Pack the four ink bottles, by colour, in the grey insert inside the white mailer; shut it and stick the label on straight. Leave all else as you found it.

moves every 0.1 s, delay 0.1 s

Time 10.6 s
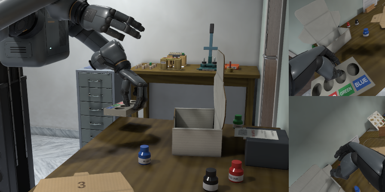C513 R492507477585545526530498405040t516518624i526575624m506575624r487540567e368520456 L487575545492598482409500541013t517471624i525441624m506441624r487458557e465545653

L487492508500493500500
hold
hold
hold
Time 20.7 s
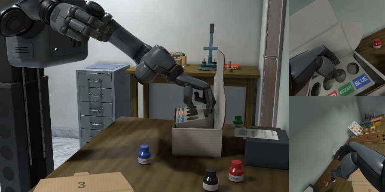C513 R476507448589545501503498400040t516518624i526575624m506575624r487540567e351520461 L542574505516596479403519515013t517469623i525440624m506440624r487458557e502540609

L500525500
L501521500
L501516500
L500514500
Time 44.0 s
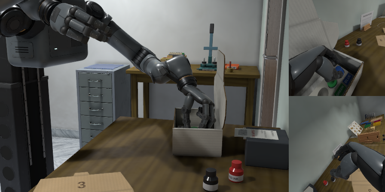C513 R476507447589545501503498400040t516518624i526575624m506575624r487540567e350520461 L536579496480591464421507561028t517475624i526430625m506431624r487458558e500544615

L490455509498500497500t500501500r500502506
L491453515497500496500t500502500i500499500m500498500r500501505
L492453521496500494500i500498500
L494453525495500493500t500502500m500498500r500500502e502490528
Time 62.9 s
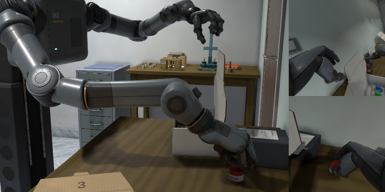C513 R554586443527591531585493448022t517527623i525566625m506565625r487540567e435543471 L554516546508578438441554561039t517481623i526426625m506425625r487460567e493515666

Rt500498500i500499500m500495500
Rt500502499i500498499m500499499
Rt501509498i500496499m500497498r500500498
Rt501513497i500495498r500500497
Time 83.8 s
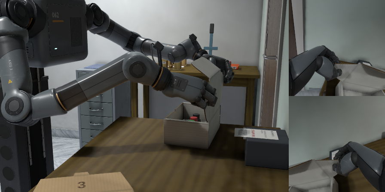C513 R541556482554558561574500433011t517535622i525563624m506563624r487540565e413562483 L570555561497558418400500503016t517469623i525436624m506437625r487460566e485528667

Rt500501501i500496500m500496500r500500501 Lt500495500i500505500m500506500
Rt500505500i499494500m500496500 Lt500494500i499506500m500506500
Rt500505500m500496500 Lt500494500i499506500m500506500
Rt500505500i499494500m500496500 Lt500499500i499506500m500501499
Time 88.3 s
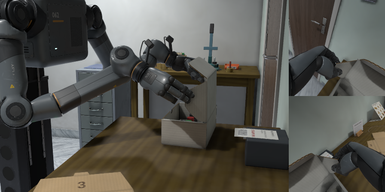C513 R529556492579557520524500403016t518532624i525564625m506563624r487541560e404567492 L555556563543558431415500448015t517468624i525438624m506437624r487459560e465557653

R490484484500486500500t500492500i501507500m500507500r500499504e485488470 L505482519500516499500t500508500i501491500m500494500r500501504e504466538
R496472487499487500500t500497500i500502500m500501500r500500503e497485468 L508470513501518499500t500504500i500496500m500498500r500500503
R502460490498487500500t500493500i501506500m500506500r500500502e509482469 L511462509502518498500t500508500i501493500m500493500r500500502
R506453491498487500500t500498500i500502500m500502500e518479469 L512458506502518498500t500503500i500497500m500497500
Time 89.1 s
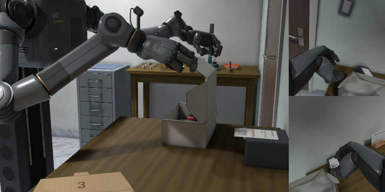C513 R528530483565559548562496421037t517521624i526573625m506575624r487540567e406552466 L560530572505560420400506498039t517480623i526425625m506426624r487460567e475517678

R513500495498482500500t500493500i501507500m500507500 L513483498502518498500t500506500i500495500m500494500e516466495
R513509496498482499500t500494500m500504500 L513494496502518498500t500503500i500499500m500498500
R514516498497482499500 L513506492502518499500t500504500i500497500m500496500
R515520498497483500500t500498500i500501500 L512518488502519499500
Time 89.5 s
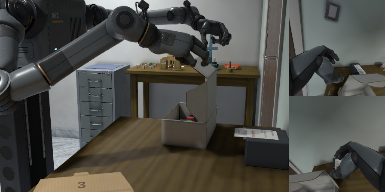C513 R532528481550561561581493442049t517514624i527580625m506581625r487540567e409544459 L565523571485563424404509526049t517486623i527420625m506420624r487460567e483503676

R515523498498483500500t500499500i500501500 L512532485502519498500
R514525498498482500500 L513541482502518497500
R513526499497482500500 L513546481502518497500
R514526499497483499500 L512545481502517497500
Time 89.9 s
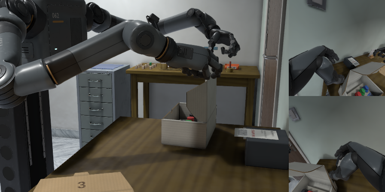C513 R538538481532564570594491466052t517512624i527581625m506581625r487540567e414540456 L570535565467565432415510552053t517488623i527418625m506418624r487460567e494519663

R514526499497483499500 L509537485502514498500
R513524500497484500500 L507526490502509499500
R510518500497487500500 L503513496501504499500
R506512501497490499500
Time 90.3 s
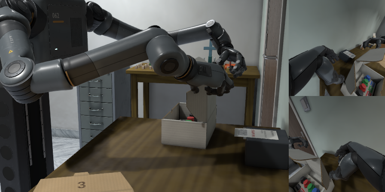C513 R544549481513566574599489492053t517512624i527581625m506581625r487540567e426537459 L574551559454568442428510569053t517488623i527418625m506418624r487460567e502527647

R502506501 L499499501
hold
R500500500500500500500 L500500500
hold
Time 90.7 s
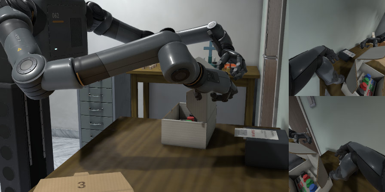C513 R545553481507568573599488501053t517512624i527581625m506581625r487540567e431536461 L574552558454568443429511569053t517488623i527418625m506418624r487460567e502527647

hold
R494499507500499501500 L492500500e496497508
R489498514500497501500 L483500499501498501500
R488499518 L479500497
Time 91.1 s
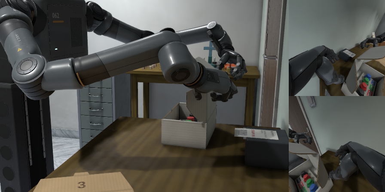C513 R545553482506568573599489502053t517512624i527581625m506581625r487540567e430536461 L573552558454568443429511569053t517488623i527418625m506418624r487460567e502527648

R490499520500499501500 L479501495500499500500
R494500521 L481501492
R497500521 L484500489
R500501522501500499500 L486500485
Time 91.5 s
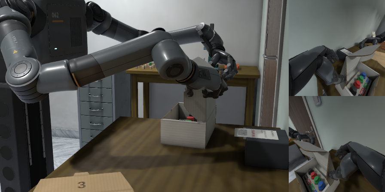C513 R541552491504568573599490504053t517512624i527581625m506581625r487540567e427538460 L564553556456568442427510568053t517488623i527418625m506418624r487460567e497527654

R502501522500500497500 L487500483
R498501518498500494500 L488501483499499498500
R493502513497500490500 L489501485498499496500
R488504509495500486500 L488502492497500492500
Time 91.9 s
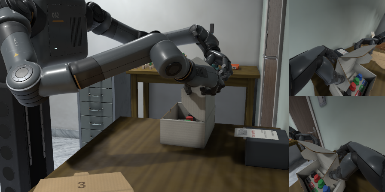C513 R541552499507569572599486504053t516512624i527581625m506581625r487540567e425541462 L559553550457569442427511567055t516489623i527418625m506418624r487460567e497528655

R485505507495500483500 L486503499496500487500t501498500
R483507507495500482500 L485505503495500485500
R484508507494500483500t501501500 L484507504494500484500t501498501
R485509506494500483500i500499500 L485508505494500483500t501498501
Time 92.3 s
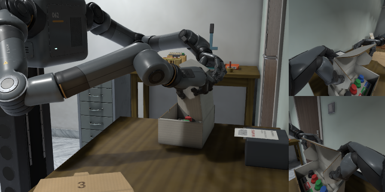C513 R536555502524571566593463507054t516511624i527582625m506581625r487540567e414548463 L553554548468571438430527566054t516488623i527418625m506418624r487460567e491530660

R486511505495500483500 L485509505494500484500
R487512505495500483500 L486509504494500484500t501498500i500501500
R487512505494500482500i500498500 L486510504494500484500
R488513505494500483500t501502500 L487512503494501484500
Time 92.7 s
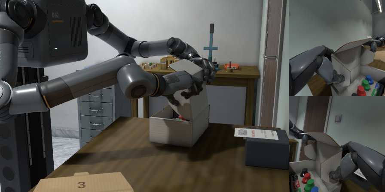C513 R530559504542569559580442511054t517511624i527582625m506581625r487540567e403554467 L547557550487571431440550563054t517488624i527418625m506418624r487460567e481536665

R490514504495500484500 L488513503494501484500t501499500i500502500
R493511503496500487500 L489514503494500485500
R495508502497500491500 L489514502495500486500
R498504502498500495500e497503505 L491511501496500488500t501500500
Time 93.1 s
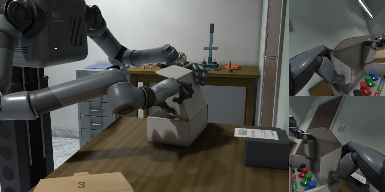C513 R526564506557562554565426517052t517512623i527581625m506581625r487540567e395558473 L543562552503565424455569557053t517487624i527418624m506418624r487460567e469547664

L494508500497500491500
L497505499
Ri500501500 L499503499499501499500
L500501499
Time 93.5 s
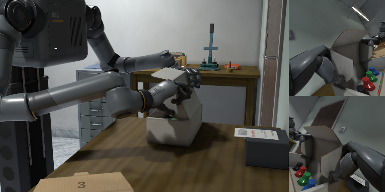C513 R525565506560560552561423518052t517512623i527581625m506581625r487540567e394559474 L541565553512561422464576554053t517488624i527419625m506418624r487460567e461554660

Lt500499499
R500500500 L499500499
R496498502501500503500 L496498501501499503500i500501501e503491510
R492495504502499506500 L491495504502499506500t500498500
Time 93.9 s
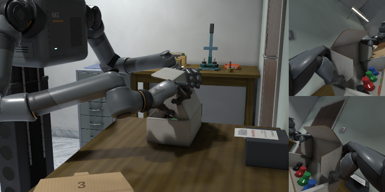C513 R525565506560561553561423518053t517512623i527582625m506581625r487540567e394559474 L540565553511561421465577554054t517489623i527419625m506418624r487460567e460554660

R487492506504499508500 L486491507503499509500
R484491507504500510500 L483490508503499510500
R483494508502500507500 L482493507502500506500
R484499507501499501500 L483498506500500501500i500500499
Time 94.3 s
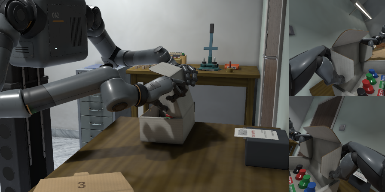C513 R520562509552565556570431515053t517512624i527582625m506581625r487540567e391555469 L535562556504565424455569557054t517489623i527419625m506418624r487460567e462544669

R488505505499499494500 L487504504498499495500t500497500
R492508503497500490500t501500500 L491508502497500490500t500496500i500499499
R494508503497500491500t500500501e491504508 L494507501496500490500t500496501
R496506502498500493500t500500501e493504507 L496506501497500492500i500499500
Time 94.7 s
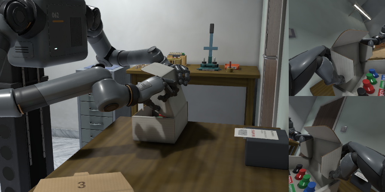C513 R515563511555563555566427517053t517512624i527582625m506581625r487540567e385556471 L529563558508563423459572555053t516489623i527419624m506418624r487460567e454547670

R498503501499500496500t500501500i500499500 L498504500t501497501
hold
Rt500502500i500498500m500498500 Lt501498500
Rt501507499i500496499m500496499r500500497
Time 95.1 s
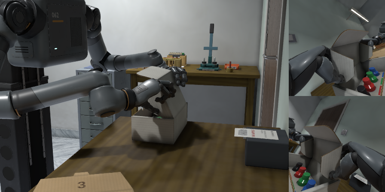C513 R513565511559560554561423519053t517511624i527581625m506581625r487540567e383557473 L528565559513561422464576553053t517487624i527418624m506418624r487460567e449551667

R500500501i500497500 L499500500
R496498502501500503500t501504500i500499500m500499500r500500497 L495498502501500502500
R491496504502500506500t500503500i500497500m500498500r500500497 L491495504502500506500t501499499
R487492507503499508500i500498500 L486493506503499509500
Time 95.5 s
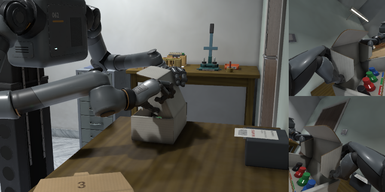C513 R513565512558561554563424518047t517515623i526579625m506578624r487540564e383556472 L527564559511562422463575554052t517487624i527418624m506418624r487460567e449550668

R484491508503499510500t500501500r500501499 L482492507503499510500e502468525
R483494508502500507500 L481494507501499506500e495476518
R484499507501500501500m500500501r500500501 L482498506t500499500e484492508
R487504506499499494500i500499500r500499502 L486504504498500495500
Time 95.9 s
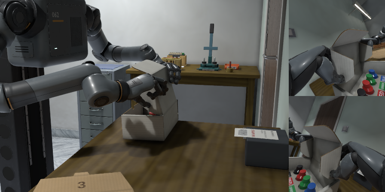C513 R506562515550566557571432516046t516515624i526578625m506576624r487541562e378552468 L520562562504566425453568556053t517488623i527418624m506418624r487460567e449539677

R491508503497500490500 L490508502497500490500i500501501
R494508502497500490500t501501500r500500502 L494508501497500490500
R496506502498500493500e494505509 L496506501497500493500t501498501
R498503501499500496500e497502504 L498503501498500496500
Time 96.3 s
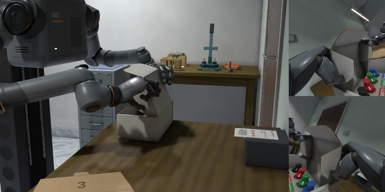C513 R502564516556561555563425519046t516514624i526577625m506576625r487540564e373552471 L516564564512562422461575554054t516488623i527419625m506418624r487460567e437546672

Rr500500501e499501502
L500501499
R501501501
Li500500499
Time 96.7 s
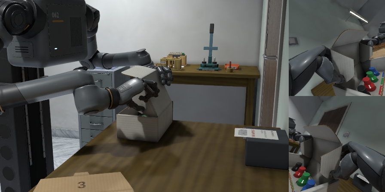C513 R501565517559560554561423520046t516514624i526577625m506576625r487541565e372553472 L515565564514560422463577553053t517487624i527419625m506418624r487460567e434548670

hold
R499500501 L499500499t501499499
R496498502501500503500 L495497501501499503500
R491495504502499506500 L490495504502499506500t501500499
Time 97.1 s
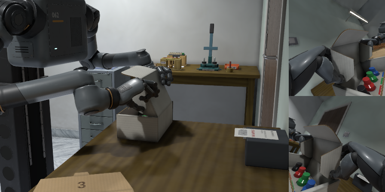C513 R501565517558560555561423520046t516514624i526577625m506576625r487541565e372553472 L515565564513560421463577553052t517487624i527419624m506418624r487460567e434548670

R486492506502499509500 L485492507503499509500t501499500e501472522
R484491508503499510500 L482491508503499510500e509457530
R485494507502499506500 L482494507501499506500e521446532
R487498506501499502500 L486498505501499502500e520453523
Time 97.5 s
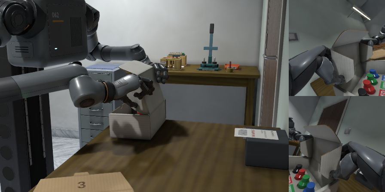C513 R496562519550565558570431518046t516514624i526577625m506576625r487541565e369546466 L509562567507565424454569555054t517489623i527419624m506418624r487460567e436535680

R489501505500499498500 L489501504500499499500e503478509
R490506504498500493500 L489505502498500493500
R492509503497500490500 L491508501497500490500
R494507502498500491500e490512518 L493507501497500491500
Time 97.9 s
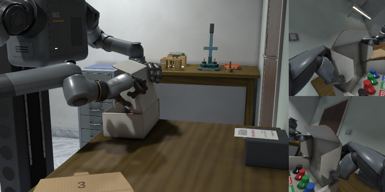C513 R491563521551564558568429519046t516514624i526577625m506576625r487541565e364544467 L504562569509565424455571555054t517489623i527419624m506418624r487460567e436525685

R497504501499500493500e493510516 L495505501498500493500t500497500
R499502501e497506509 L498503500
L500502499t500497501i500500501
hold
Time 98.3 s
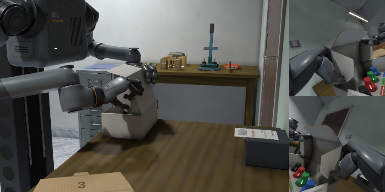C513 R489565522557560556560423521046t516514624i526577625m506576625r487541565e361548474 L502564570516561422462577552054t517488623i527418624m506418624r487460567e427533680

R501501500 L500500499499500500500
Lt500498500i500501500
Lt500499500i500499500
Lt500495499i500501499m500502500r500500499
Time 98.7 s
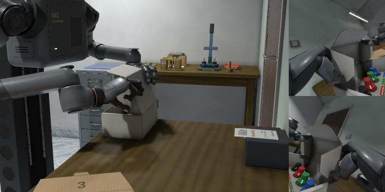C513 R489565522557560556560423521046t516514624i526577625m506576625r487541565e361548474 L502564569516560422462577552053t517488624i527418625m506418624r487460567e426534680

R502500500 L502501499t500494499i500502499m500503500r500500497
R505500499 L505501498t501494499i500503500m500503500
R510500497 L511500496t501494500i500503500m500503500r500500497
R516500495500501500500 L517500493500501500500i500503500m500503500r500500497
R522501492 L524500491t500496500m500502500r500500497
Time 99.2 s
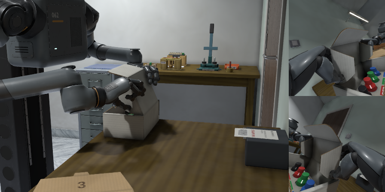C513 R491565521557560556560423521046t516514624i526577625m506576625r487541565e363549473 L504565569516560422462577552047t517484623i527420625m506422624r487460564e429535680

R528501490 L529500489t500498500i500501500r500499498e537505498
R532500489500501499500 L533500487500501499500t500499500m500499500r500499500
R534500487500502499500 L537500486i500499500r500500501
R535500487500502500500 L538500486500501500500t501500500r500500502
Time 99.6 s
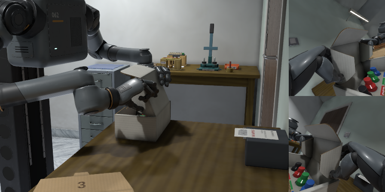C513 R503565516558560555560423521046t516514624i526577625m506576625r487541565e374552470 L516565564514560422463577553045t517484624i526422624m506423624r487459561e445537679

R536500487e534503494 L538500486m500499500
R536501487499502500500 L537500485500501500500r500500502
R535501487 L536500485t499500500e534505484
R533500488 L534500487r500501502e531504484
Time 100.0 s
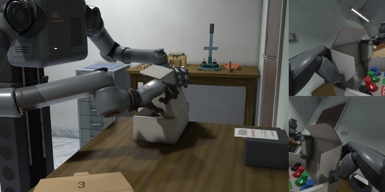C513 R518565510559560554561423519046t516514624i526577625m506576625r487541565e388554468 L532565557512561421464576553047t517484624i527421624m506422624r487459563e462541672

R529500489500501499500 L531500489500500499500
R524500491500502499500 L526499490500501499500t501500500
R519500493 L520499492
R514500495500501500500 L514500494
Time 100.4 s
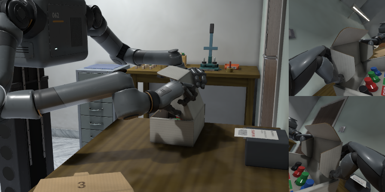C513 R531565505560560553561423519046t516514624i526577625m506576625r487541565e400555468 L546565552511561421465577554048t516485624i527421624m506422624r487460565e473543665

R509500497 L508500496r500500501
R505500499 L504500498
L502500499
hold
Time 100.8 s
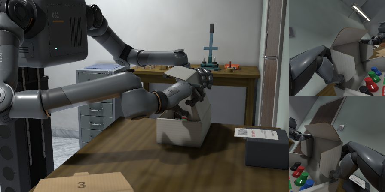C513 R536565503560560553561423518046t516514624i526577625m506576625r487541565e405555469 L551565550511561421465577554049t517486624i527421624m506422624r487460565e476543662

hold
R498503501499500497500 L498503501499500498500
R497506501498500495500 L497506503498500495500
R496507501498501494500 L497508504498500494500
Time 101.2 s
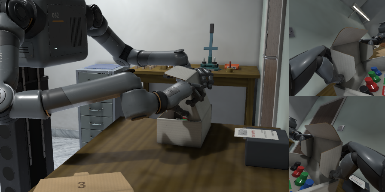C513 R535565503561560553560422519046t516514623i526577625m506576625r487541565e404556470 L551565550512560421466577554049t517486624i527421624m506422624r487460566e476544661

R496507502498501493500 L497507504498500494500
R497505501499500494500 L497506503498500495500
R498504501499500497500 L498505502498500496500
Lt500499500
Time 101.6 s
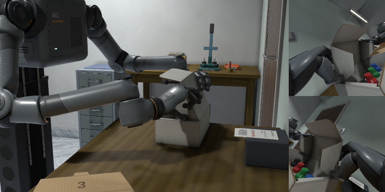C513 R534568503566555551553418521046t516515623i526577625m506576625r487541565e402560476 L550568552517557419473581551048t517486624i527420624m506422624r487460566e470551659

R500502501500500499500
hold
hold
R500502501499498497500 L499501500499501497500
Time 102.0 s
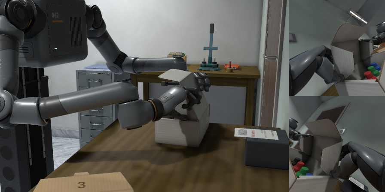C513 R534568504567555550552417521045t516516623i526577625m506576625r487541565e402561477 L549568552518556419474582551047t517485624i527420624m506422624r487460566e469552658

R498502501497497494500 L498501500498502493500e496507493
R497501502496496490500 L496501500497504489500
R496501503495495487500 L495501501497505486500
R495501503494494485500 L494501501496506485500
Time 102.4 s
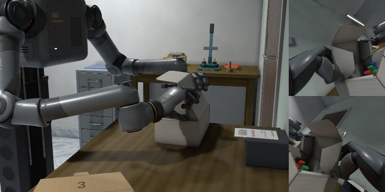C513 R533568504569551551544414526044t517517623i526577625m506576625r487541565e403562480 L549568553520552417484585549047t517484624i527420624m506422624r487460566e467554655

R494501503494494485500 L494501501496506484500
R495502502494495486500 L495502501497506484500
R496502502494495487500t500496500i500504500m500505500e506501504 L495502500498505486500
R497502502495496490500 L496502500498504489500
